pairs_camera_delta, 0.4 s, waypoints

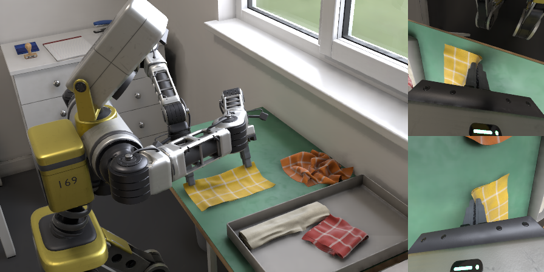R 136 86 1515, 22 97 14, 37 5 -93, 2. L -40 136 1447, 22 96 14, -37 -5 93, 2. Base. Camera 875, -5 -86 -50

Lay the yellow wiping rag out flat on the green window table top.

R: position x=-4 y=+3 z=+14 rotation rx=-1.1 ry=+0.2 rz=-0.6 grip=-2 | L: position x=-4 y=+4 z=+13 rotation rx=-1.1 ry=+0.1 rz=-0.2 grip=-2 | base forward=+0 left=+0 turn_left=+0.0
